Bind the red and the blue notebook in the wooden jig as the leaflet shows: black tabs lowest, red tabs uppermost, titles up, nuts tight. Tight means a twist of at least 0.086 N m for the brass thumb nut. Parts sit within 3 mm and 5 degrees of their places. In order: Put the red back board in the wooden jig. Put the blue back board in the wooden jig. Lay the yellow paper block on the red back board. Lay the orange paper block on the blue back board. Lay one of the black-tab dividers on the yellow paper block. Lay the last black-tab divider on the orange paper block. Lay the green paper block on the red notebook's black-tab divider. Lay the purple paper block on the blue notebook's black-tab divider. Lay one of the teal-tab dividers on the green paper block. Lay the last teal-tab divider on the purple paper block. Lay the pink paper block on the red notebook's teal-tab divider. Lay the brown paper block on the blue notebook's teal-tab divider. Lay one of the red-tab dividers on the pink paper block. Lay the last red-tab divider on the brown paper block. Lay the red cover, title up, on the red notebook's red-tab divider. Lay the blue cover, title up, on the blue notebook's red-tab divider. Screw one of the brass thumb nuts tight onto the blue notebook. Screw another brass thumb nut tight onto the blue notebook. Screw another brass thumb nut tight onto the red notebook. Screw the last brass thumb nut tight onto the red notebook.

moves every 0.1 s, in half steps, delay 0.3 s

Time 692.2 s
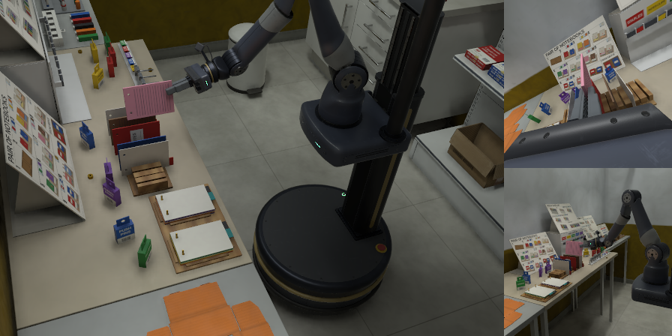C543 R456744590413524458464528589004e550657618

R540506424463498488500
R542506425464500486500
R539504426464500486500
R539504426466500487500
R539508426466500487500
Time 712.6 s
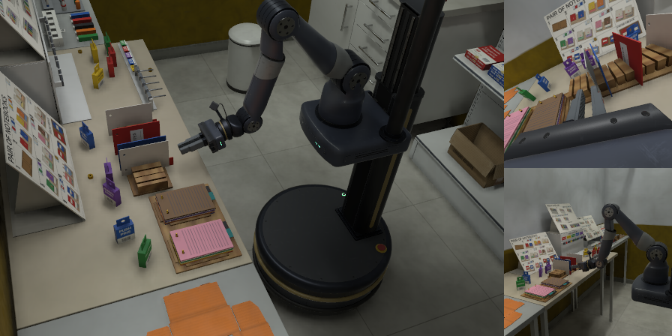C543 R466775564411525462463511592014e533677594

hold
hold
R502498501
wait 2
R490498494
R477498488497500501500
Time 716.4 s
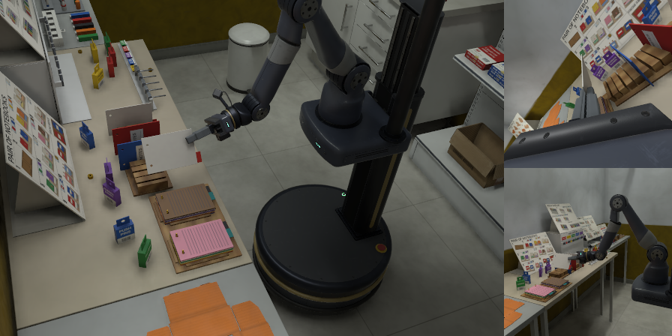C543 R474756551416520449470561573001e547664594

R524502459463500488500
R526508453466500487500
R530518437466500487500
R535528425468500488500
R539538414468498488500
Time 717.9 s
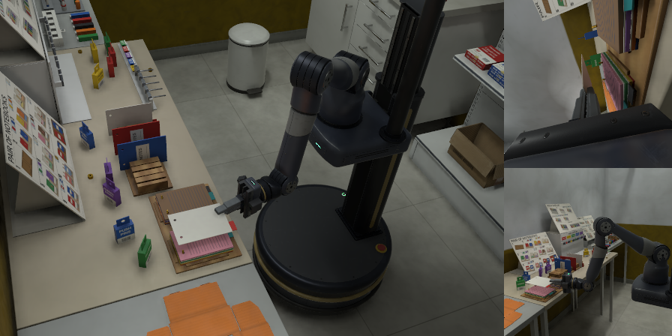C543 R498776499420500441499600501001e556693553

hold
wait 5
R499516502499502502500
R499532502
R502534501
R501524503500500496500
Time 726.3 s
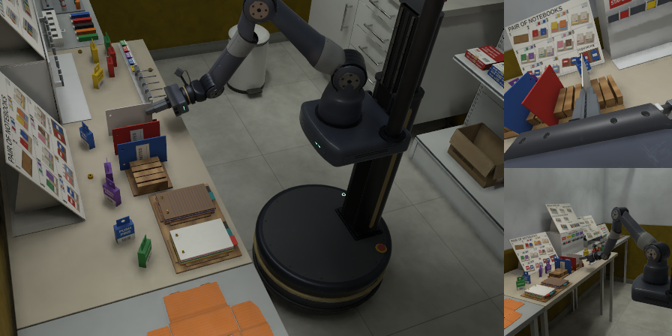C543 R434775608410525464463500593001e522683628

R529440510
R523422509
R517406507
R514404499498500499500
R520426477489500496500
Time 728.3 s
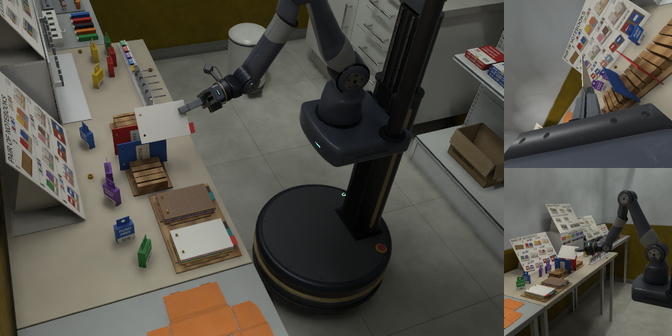C543 R467746569417517447475574562001e548659609

R531538435466500487500
R531552435466500487500
R530566434466500487500
R529572436466500487500
R527574439468500488500
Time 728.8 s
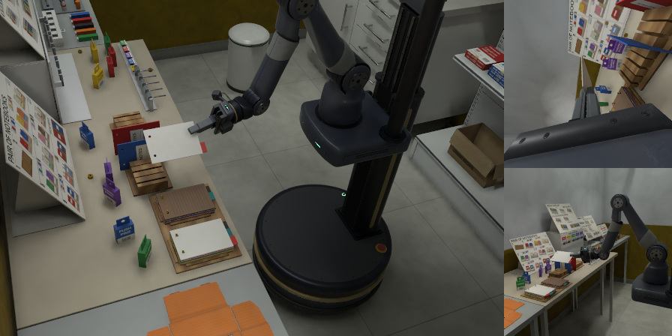C543 R476753551419509442486593534001e542668593

R526570444469500489500
R521554457476500490500
R516536470482498494500
R508518486
R502506497498500499500
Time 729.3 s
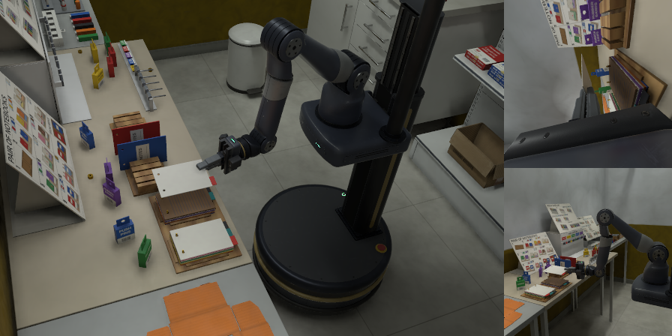C543 R483773534419501441498600505001e536689573

hold
hold
hold
hold
R501498503
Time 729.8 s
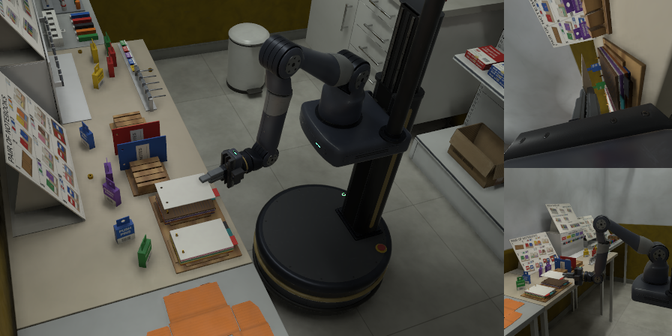C543 R485777531420500440500600500001e536692570

R500498504
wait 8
R501516503
R502532504
R501534503498500499500
R501524503499500497500
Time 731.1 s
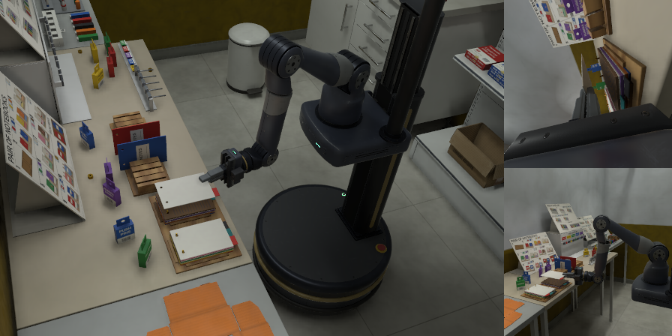C543 R485777531420500440500600500001e536694570

R501514503503500490500
R501504503506500485500
R499494502506500485500
R499492502505500487500
R501494503502500492500
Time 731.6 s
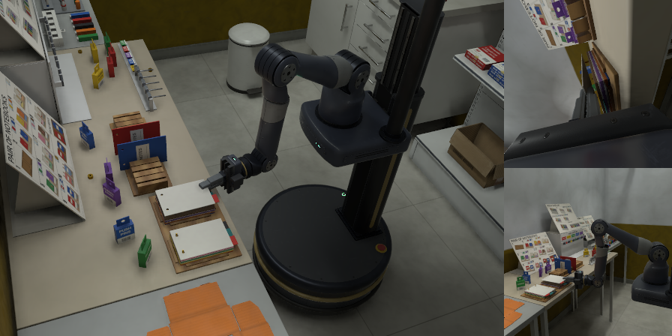C543 R485784532420504440505600501001e535696569

hold
hold
hold
hold
R502498501500500500513
hold
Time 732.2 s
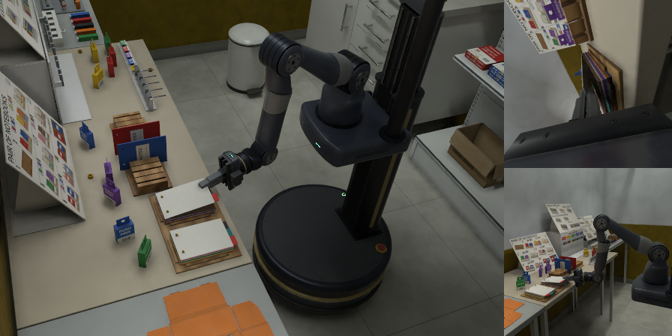C543 R484783532421513441512599504001e536691571

hold
hold
R509498505
R525498513
R536496517502500501500
R541490517503500502500
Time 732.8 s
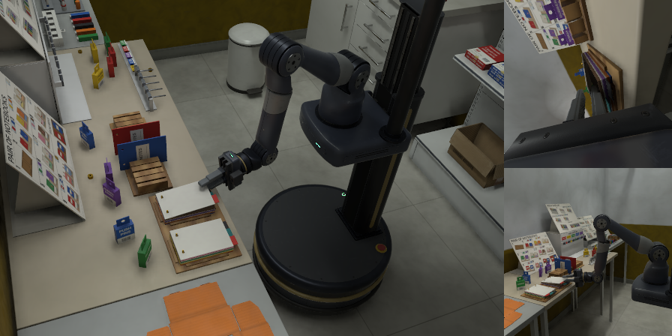C543 R484783532420513441512599505014e536691571

R535480519511500504500
R520466517520498509500
R504462521527496514500
R488472532532498517500
R476486541534498518500
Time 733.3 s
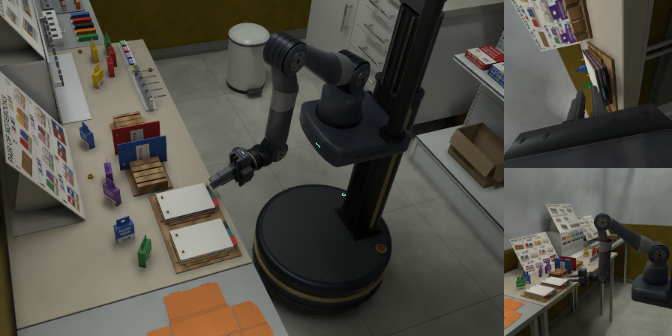C543 R493780536420514441510599511014e541686571

R468494546533498515500
R464498549533498515500
R464498549533498515500
R464498549532496517500
R466498550532496517500
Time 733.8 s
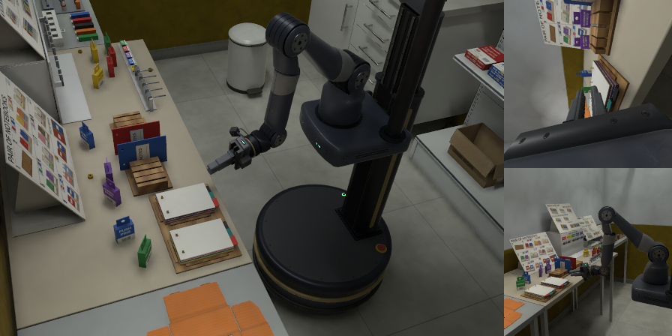C543 R489775544419519444496593537014e539680579

R465500551533498515500
R463498550533498515500
R464498549532498517500
R464498549532498517500
R464500549533498515500
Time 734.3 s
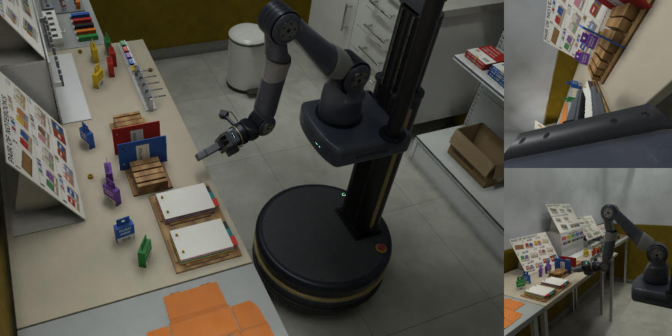C543 R478775558417524449481573565014e533677593

R464498549533498515500
R466498550533498515500
R466498550532498517500
R464498549532498517500
R464498549531498514500
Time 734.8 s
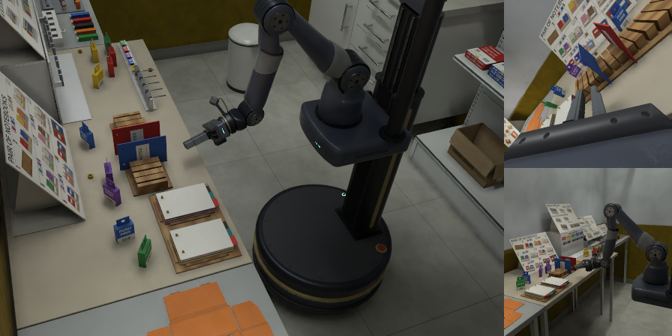C543 R469775570415526454471549582014e531676601

R467496548531498514500
R468496546530498516500
R472498539527498514500
R477498531520498509500
R489498519511500504500
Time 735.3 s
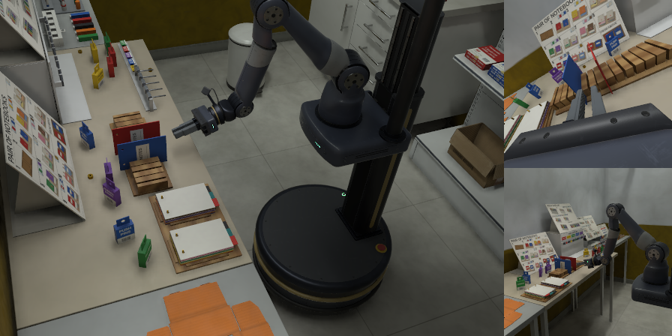C543 R458775584412526461464515592014e527677611

hold
R499498502
hold
hold
hold
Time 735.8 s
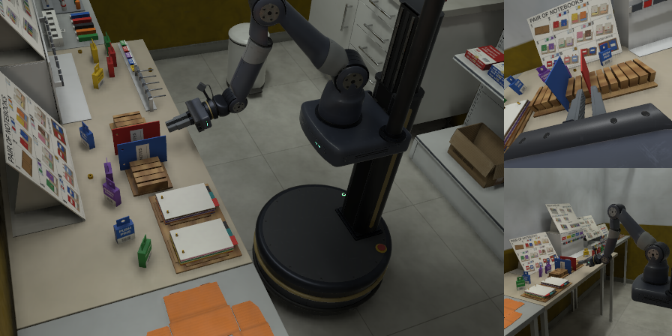C543 R454775589410526463462500593014e526678614

hold
hold
R503498499
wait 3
R489500496
R476500490
R469498486
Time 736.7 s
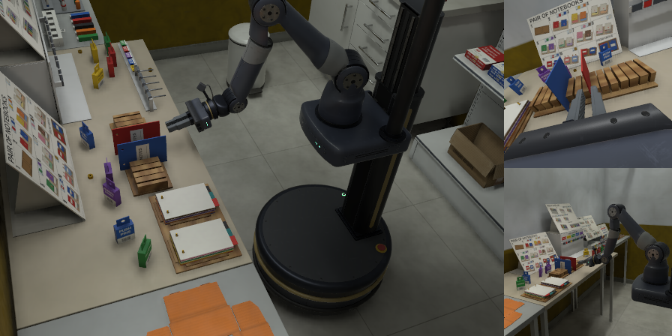C543 R454775589410526464462501593014e527678614

R467498485
R469498486
R476498490
R489498496
R497498501501500503500
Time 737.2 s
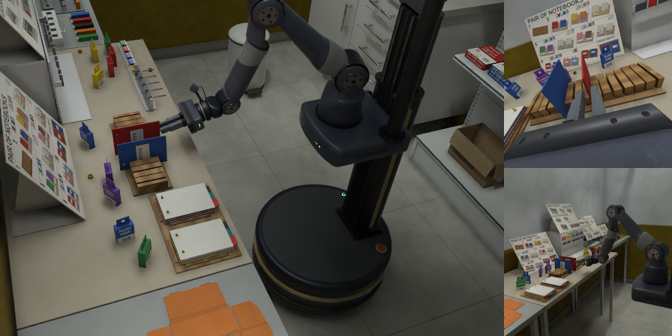C543 R446775586410526464462501593014e525680612

hold
R502500501500500500486
hold
hold
hold
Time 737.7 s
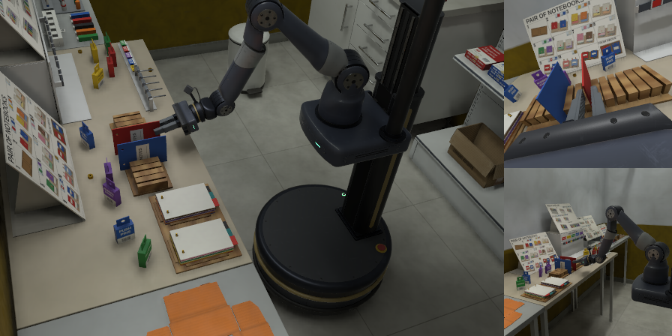C543 R444775585410525464462500593014e525680611

hold
hold
R515482506
R528466512
R536456514
R536450514
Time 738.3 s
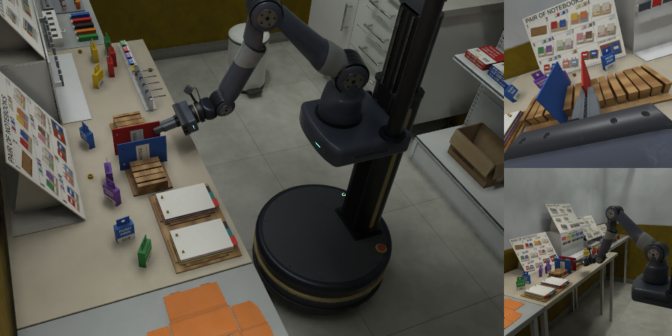C543 R444775585410525464463500593002e526679611

R529434510
R521416508
R518400506
R516400500496500500500
R519432483482500494500
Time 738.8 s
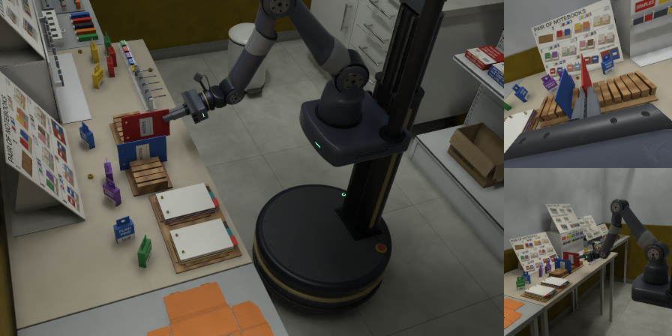C543 R452760588410525464463500593002e539665615

R524472463470500487500
R526498455466500487500
R527504454463500488500
R526508455464500486500
R526506455463500485500
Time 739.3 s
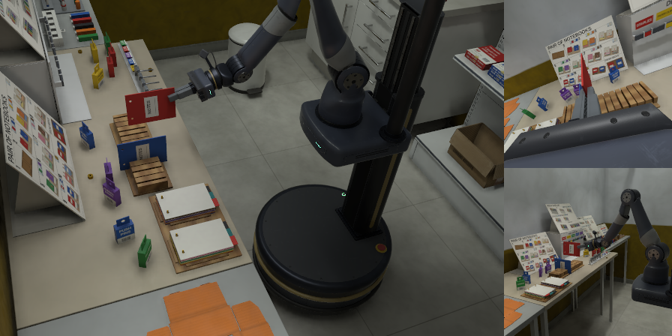C543 R457743585411525461463513592002e552656615

R528506456463498488500
R528506456463498488500
R528506456464500486500
R526504455464500486500
R527506454464500486500
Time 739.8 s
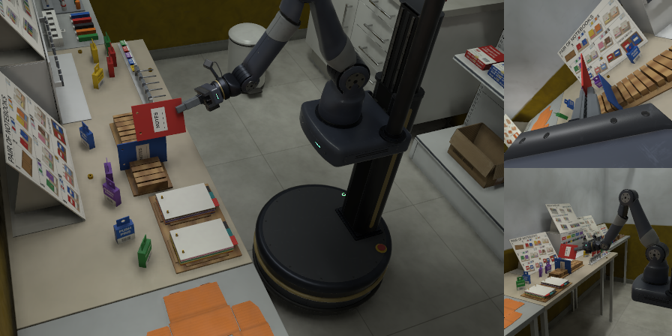C543 R465745571415521452467551580002e551657609

R529508452464500486500
R532514447463500488500
R532520438465500489500
R537528422468498488500
R540536412469498489500
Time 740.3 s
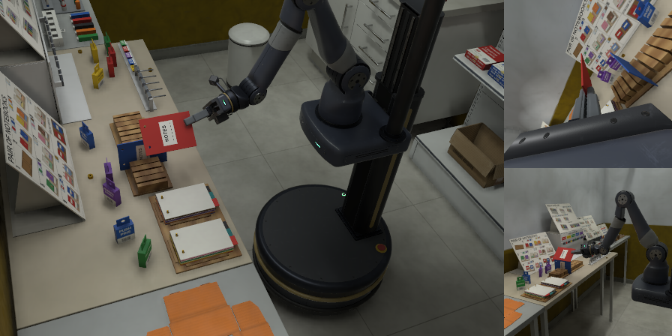C543 R472747558417515446477578558002e549660601

R541542411473500491500
R541546408476500490500
R541546408476500490500
R541544408476500490500
R541544408477500491500
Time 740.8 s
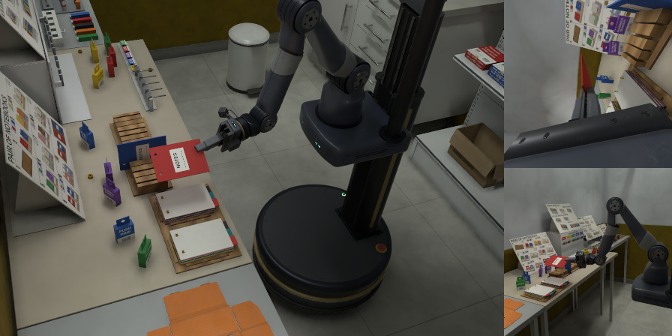C543 R482756538419509442485592535002e546669585

R539544411477498491500
R539544411477498491500
R536540419479500492500
R529530436482500494500
R521520457487500495500
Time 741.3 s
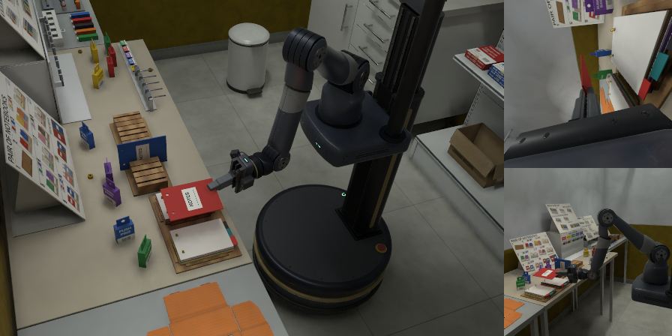C543 R493770510420503440495599511002e553688559

R512510477
hold
hold
hold
R501498503
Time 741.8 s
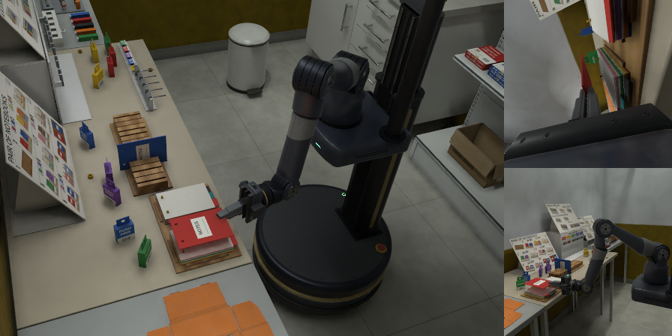C543 R499776497419499441500600499002e557695551

hold
R500498504
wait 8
R502514501
R502530501
R502532501499498497500
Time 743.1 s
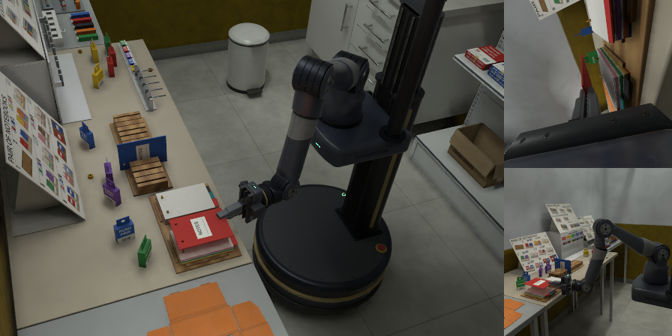C543 R499776497420500440500600500002e557695552

R501522503501498494500
R499510502503500490500
R499500502505500487500
R501494503504500486500
R501494503504500489500
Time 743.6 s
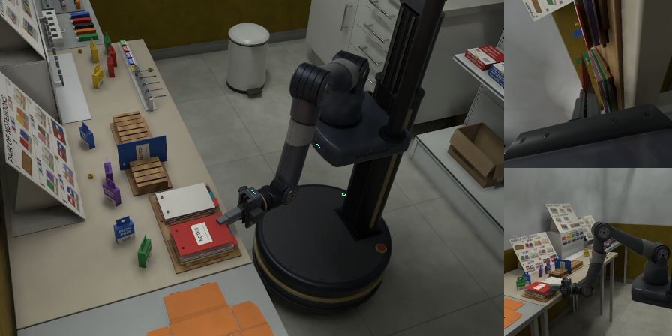C543 R499783497420503440503600501002e556699550

R501496503
R501498503501500498500
hold
hold
hold
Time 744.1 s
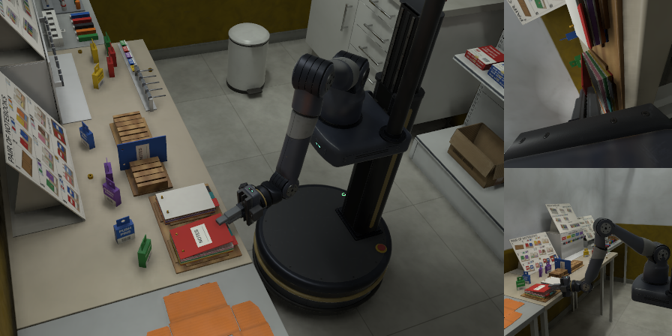C543 R499783497421512440512599504002e557694552

R501498503500500500512
hold
hold
hold
R510498506
R528498512
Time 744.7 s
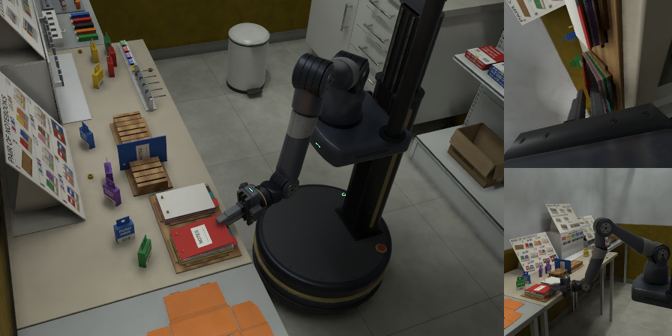C543 R499783497421512440512599505014e557694552

R539492516502500501500
R541484517507500504500
R530472520514500508500
R514462524525498513500
R492466537533498515500
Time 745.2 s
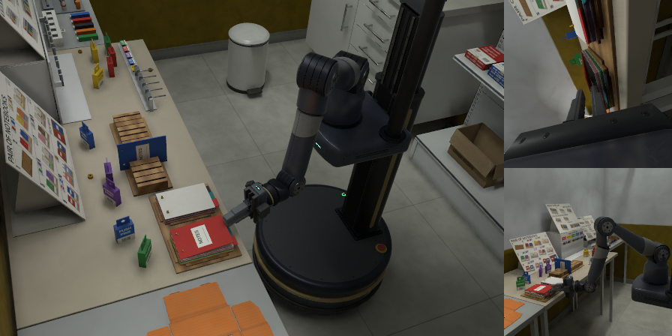C543 R506781499421513440511599507014e561691552

R474480552535498516500
R463494562535498516500
R456498567535498516500
R455498569535498516500
R456500571535498516500
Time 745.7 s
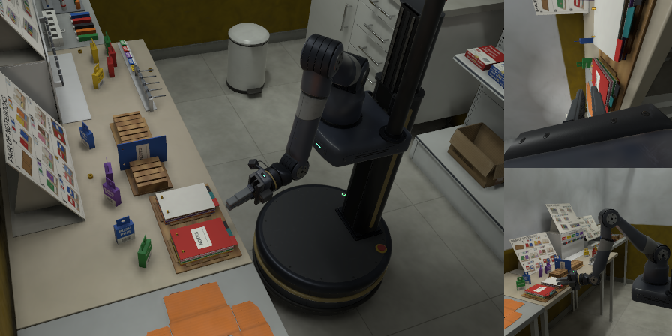C543 R503775510420519444497594535014e559682560

R456498571534496518500
R454498570535496519500
R455498569535498516500
R456500571535498516500
R457498570534498518500
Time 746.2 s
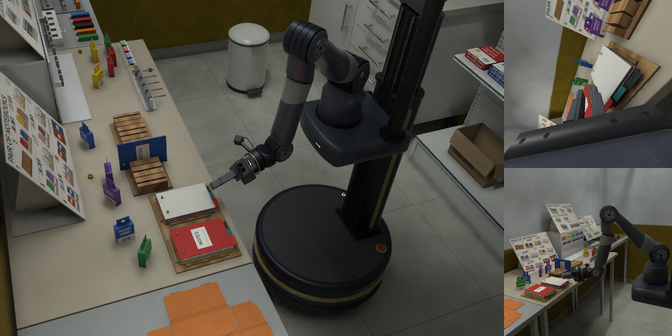C543 R490775529418523448482576563014e549678570

R455498569535498519500
R455498569535498516500
R457498570535498516500
R456498571535498516500
R456500571535498516500
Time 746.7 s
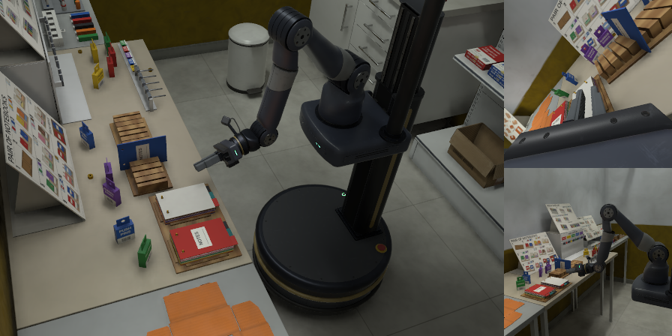C543 R479775545415526454471550581014e541677580

R456498567534498518500
R457498565532498517500
R464498558529498515500
R474498545522500510500
R484496528513500505500
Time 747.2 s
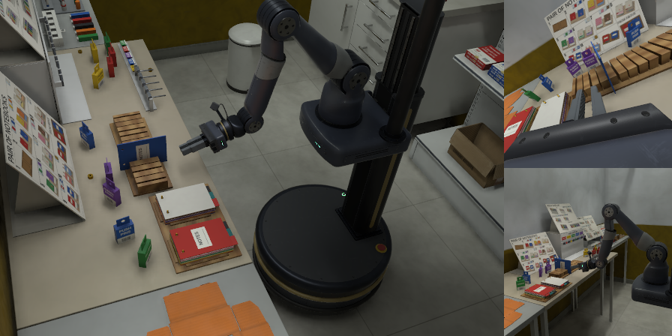C543 R466775564412526460464516592014e534677593

R493498512505500503500
hold
hold
hold
hold
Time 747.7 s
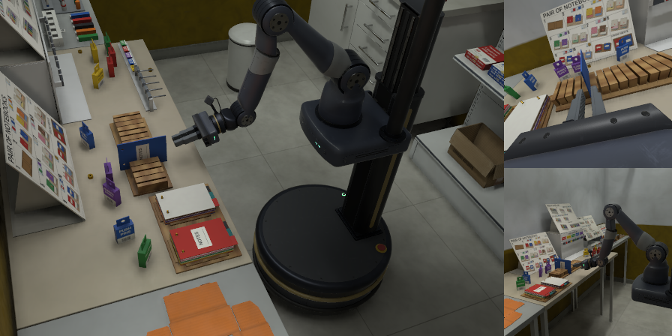C543 R461775572410525463462500593014e530677600

hold
R502498501
R503498499
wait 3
R489498496
R476498490
R468498488
